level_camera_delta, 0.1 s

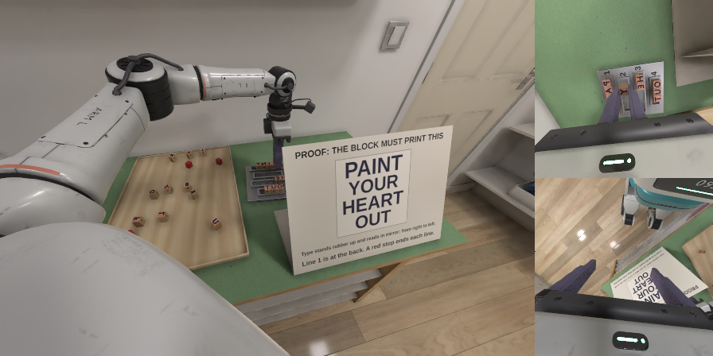R 273 87 62, 0 100 0, -83 0 56, 128. L 35 392 505, 0 100 1, 12 0 -99, 19. Base. Head 34 43. Camera 465, 0 68 74, 100 0 0

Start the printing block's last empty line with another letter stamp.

L500505500500500500481 E499500
